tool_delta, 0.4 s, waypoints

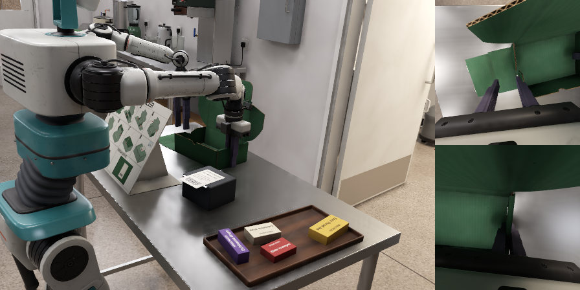R 86 558 1351, 3 100 4, 66 1 -75, 10. L -108 486 1536, 6 100 -4, 64 -7 -77, 46. Base. Camera 573, 2 34 94, 100 -7 0

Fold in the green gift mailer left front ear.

R500502514499500501490 L518397499503516498500 B500500500
